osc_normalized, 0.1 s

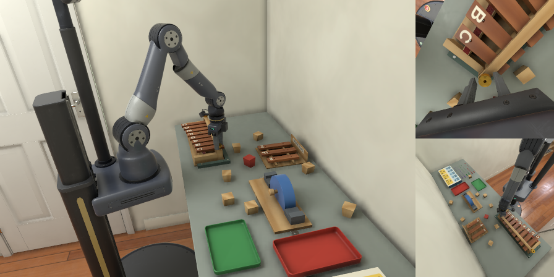R 437 76 87, -1 0 -100, 72 70 -1, 40. Base. Camera -17 -1040 737, 30 84 -45, 92 -38 -9

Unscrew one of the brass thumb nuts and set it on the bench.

[0.001, -0.001, -0.004, -0.011, 0.003, -0.338, 0.28, 0.000, 0.000, 0.000]
